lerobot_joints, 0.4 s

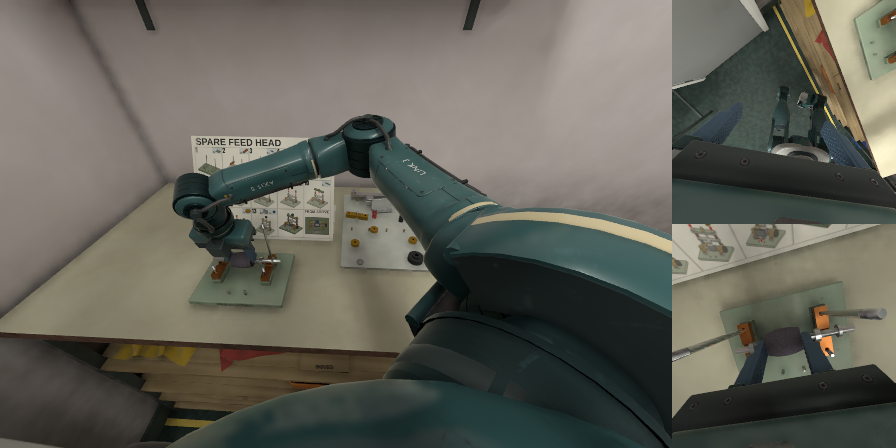R joints 94 27 -103 92 -100 83 112, 517 -131 922, 18 -17 -97, -70 -71 -1, 48. L joints 136 50 -98 121 130 -98 72, 305 177 1164, 0 0 -100, 0 -100 0, 110. Torso joints 389. Base. Head -42 40. Camera 93 -57 1327, 57 -51 -64, -67 -74 0
{"right_j1.pos": 94.4, "right_j2.pos": 27.1, "right_j3.pos": -103.3, "right_j4.pos": 92.4, "right_j5.pos": -100.4, "right_j6.pos": 83.3, "right_j7.pos": 111.6, "right_grip.pos": 43, "left_j1.pos": 136.1, "left_j2.pos": 50.1, "left_j3.pos": -97.8, "left_j4.pos": 121.5, "left_j5.pos": 129.6, "left_j6.pos": -98.2, "left_j7.pos": 72.4, "left_grip.pos": 100, "t1.pos": 389.2, "forward.pos": 0.0, "left.pos": 0.0, "turn_left.pos": 0.0, "pan.pos": -42.1, "tilt.pos": 39.9}

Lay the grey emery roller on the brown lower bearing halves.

{"right_j1.pos": 93.4, "right_j2.pos": 26.8, "right_j3.pos": -103.8, "right_j4.pos": 92.3, "right_j5.pos": -101.4, "right_j6.pos": 82.5, "right_j7.pos": 112.1, "right_grip.pos": 34, "left_j1.pos": 136.1, "left_j2.pos": 50.1, "left_j3.pos": -97.8, "left_j4.pos": 121.6, "left_j5.pos": 129.6, "left_j6.pos": -98.2, "left_j7.pos": 72.5, "left_grip.pos": 100, "t1.pos": 389.4, "forward.pos": 0.0, "left.pos": 0.0, "turn_left.pos": 0.0, "pan.pos": -42.0, "tilt.pos": 40.0}
